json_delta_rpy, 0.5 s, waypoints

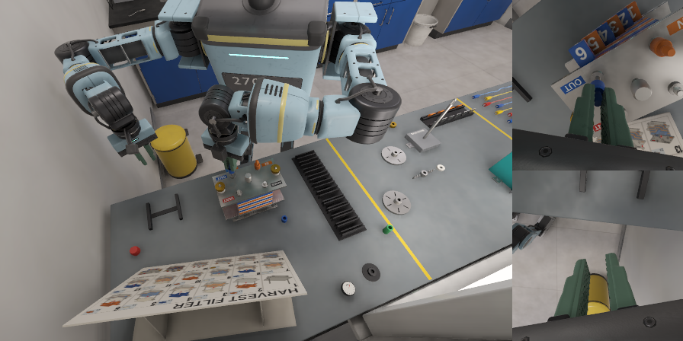R 404 -314 162, 0 0 -100, 76 -65 0, 19. L 412 -40 193, 1 0 -100, 25 97 0, 9. Base. Camera 783 121 726, -56 -13 -82, -18 98 -4

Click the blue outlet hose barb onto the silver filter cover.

{"right": {"position": {"x": 0.0, "y": -0.2, "z": -0.1}}, "left": {"position": {"x": -0.6, "y": -0.3, "z": -14.9}, "rotation": {"roll": 0.8, "pitch": 0.8, "yaw": 0.0}, "grip": 0.00}, "base": {"forward": 0.1, "left": 0.0, "turn_left": 0.0}}
